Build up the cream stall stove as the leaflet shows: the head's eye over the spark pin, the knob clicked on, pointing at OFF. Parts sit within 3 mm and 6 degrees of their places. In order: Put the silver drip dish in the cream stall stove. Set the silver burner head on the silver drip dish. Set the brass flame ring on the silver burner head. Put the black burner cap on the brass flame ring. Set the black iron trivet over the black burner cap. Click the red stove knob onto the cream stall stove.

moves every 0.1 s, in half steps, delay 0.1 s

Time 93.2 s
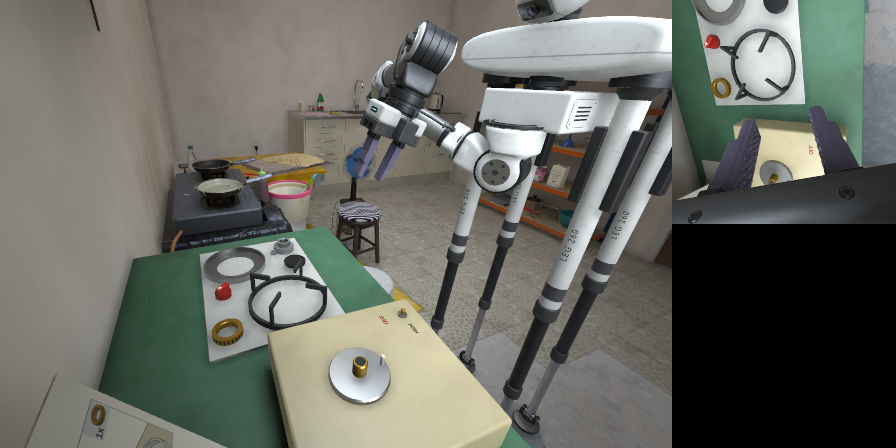C526 R511545395459591500576534555030e536514482

R403522552511468530500e528554560
R405524551513468529500e531554556
R405526551513470529500e534554552
R406526553515470529500e536552549
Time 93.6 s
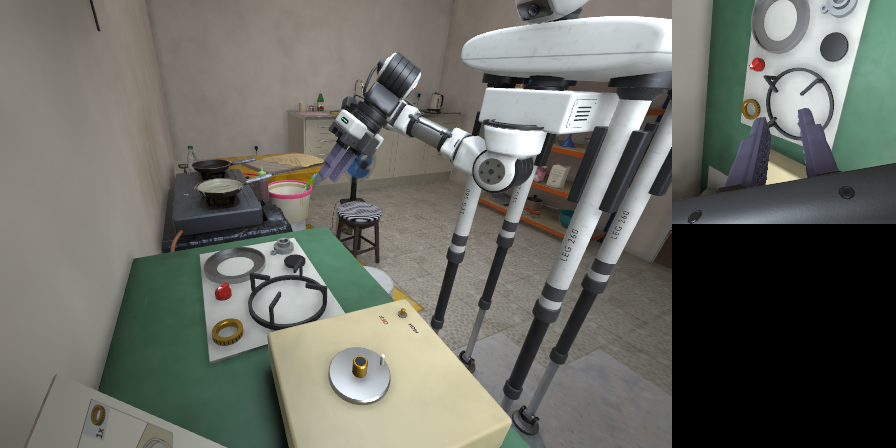C526 R488551407439580496551542575026e543526494

R406528553518470527500e529562539
R407530550520472526500e526560534
R407534547521472523500
R410536548522474520500
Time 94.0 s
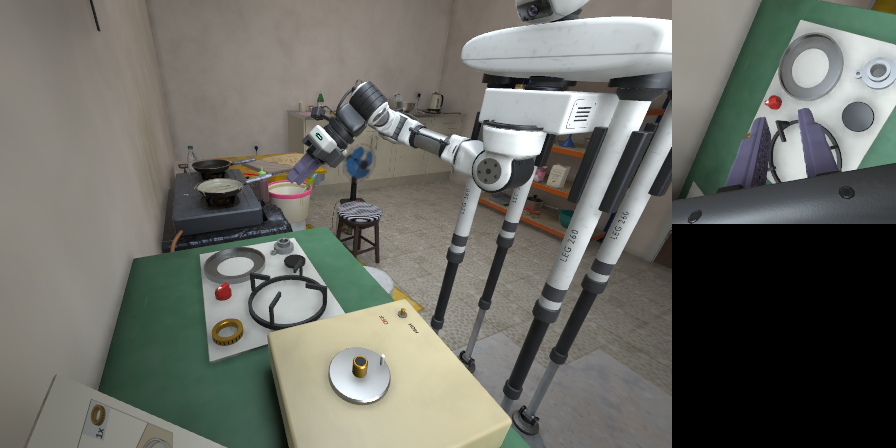C526 R469558418428569493527536589026e549537501

R410540548521476519500
R412546547521476519500
R414550546522478516500
R417554545522480513500e505522504
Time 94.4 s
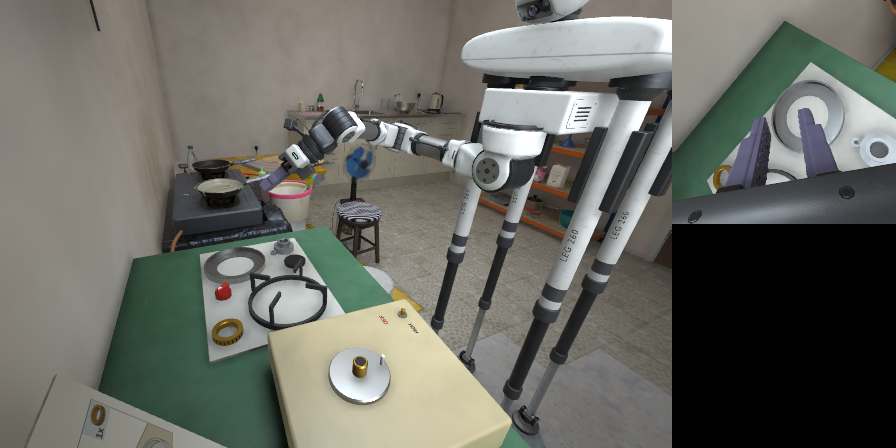C526 R453566427423563491510525596026e552545504

R423562542522480511500
R428570539521482510500
R438578532520484508500
R449580524519486506500
